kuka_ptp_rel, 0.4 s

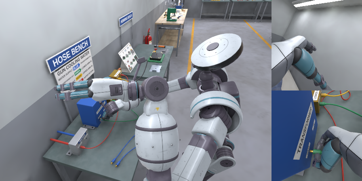R joints 73 18 -64 85 24 -100 165, 830 -28 40, 57 28 -77, -11 -91 -41, 4, tips 24 39 133, 28 71 136, 9 57 78. L joints 71 65 8 130 33 -92 94, 568 493 755, 95 -16 -28, -27 -87 -41, 119, tips 21 14 152, 30 -130 154, 6 -130 154. Torso joints 508. Base. Camera 255 886 1058, 23 -79 -57, -97 -26 -4

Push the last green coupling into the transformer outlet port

R: GRIP(0.0)
R: SET_thumb({thumb_x 0.5, thumb_y 7.3, thumb_z -3.9})
R: SET_index({index_x 1.4, index_y -7.7, index_z -6.3})
L: PTP_REL {A1 -0.08, A2 0.01, A3 0.13, A4 0.01, A5 0.04, A6 0.01, A7 -0.02}
